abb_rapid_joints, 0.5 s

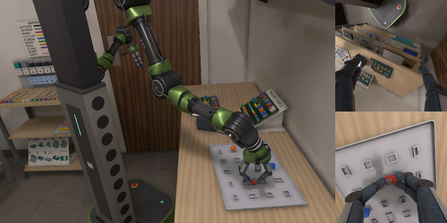R joints 97 17 66 27 -55 133, 54 -753 43, -2 4 -100, -50 86 4, 19, tips 0 -19 145, 12 17 147, -12 17 146. L joints 6 -3 130 0 -101 -132, 441 189 271, 0 -48 -88, 68 64 -35, 126, tips 0 75 145, 12 -74 147, -12 -74 147. Torso joints 754. Base. Camera -616 -990 679, 66 61 -44, 64 -76 -10
T_ROB_R: MoveAbsJ [97.0,17.1,66.1,27.1,-54.8,132.8], vmax, fine, tool0;
T_ROB_R: g_MoveTo 18.6;
T_ROB_R: Set_thumb [0.0,-18.9,144.7];
T_ROB_R: Set_index [11.5,16.8,146.7];
T_ROB_R: Set_middle [-11.5,16.8,146.1];
T_ROB_L: MoveAbsJ [5.7,-3.3,129.7,-0.2,-100.5,-131.7], vmax, fine, tool0;
T_ROB_L: g_MoveTo 126.1;
T_ROB_L: Set_thumb [0.0,75.2,145.4];
T_ROB_L: Set_index [11.5,-74.1,146.5];
T_ROB_L: Set_middle [-11.5,-74.1,146.5];
Set_torso [753.6];
Set_base [0.0,0.0,0.0];

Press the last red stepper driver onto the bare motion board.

T_ROB_R: MoveAbsJ [94.1,12.8,76.5,34.5,-73.0,112.2], vmax, fine, tool0;
T_ROB_R: g_MoveTo 4.0;
T_ROB_R: Set_thumb [0.0,-9.4,141.7];
T_ROB_R: Set_index [11.5,8.1,144.2];
T_ROB_R: Set_middle [-11.5,9.3,143.8];
Set_base [-0.1,-0.1,0.0];
